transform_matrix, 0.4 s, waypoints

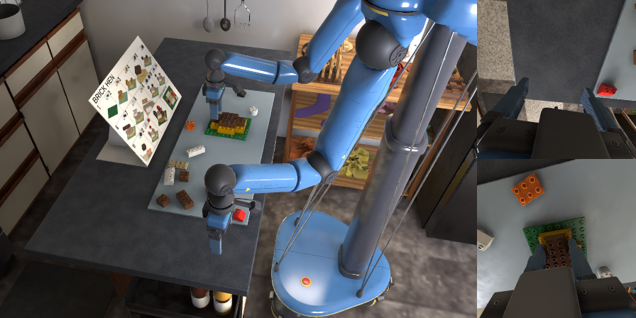R 536 -89 982, 0 0 -100, -3 -100 0, 41. L 395 454 998, 0 0 -100, -7 -100 0, 92. Base. Camera 251 1058 1910, 12 -70 -71, -98 -19 2
right matrix: 1.000 -0.026 0.002 0.536 -0.026 -1.000 -0.003 -0.089 0.002 0.003 -1.000 0.982; gripper: 0.041
left matrix: 0.997 -0.072 -0.001 0.395 -0.072 -0.997 0.000 0.454 -0.001 0.000 -1.000 0.998; gripper: 0.092
base: 0.000 0.000 0.000

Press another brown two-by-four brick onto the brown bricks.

right matrix: 1.000 -0.017 0.003 0.455 -0.017 -1.000 -0.001 -0.215 0.003 0.000 -1.000 0.995
left matrix: 0.853 -0.522 0.005 0.496 -0.522 -0.853 -0.005 0.356 0.007 0.001 -1.000 0.989; gripper: 0.031
